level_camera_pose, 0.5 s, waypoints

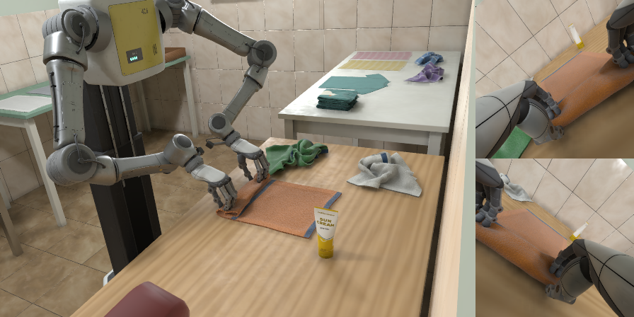R -99 664 1110, 17 98 -10, 83 -20 -52, 22, tips 15 32 134, 24 70 135, 6 70 135, -11 69 131. L 3 664 1274, 16 98 -10, -83 19 52, 22, tips 15 -32 134, 25 -70 136, 6 -70 135, -11 -69 131. Base. Camera 686, -4 42 91, 100 9 0
R475666528517598490583480448022t500500500i500500500m500500500r500500500 L501666568516598490417519552022t500500500i500500500m500500500r500500500 B500500500

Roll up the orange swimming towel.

R477667527519598489583478449009t501506500i500492500m500492501r500491501 L502666568519597488417522552000t501492501i500510499m500509500r500510500
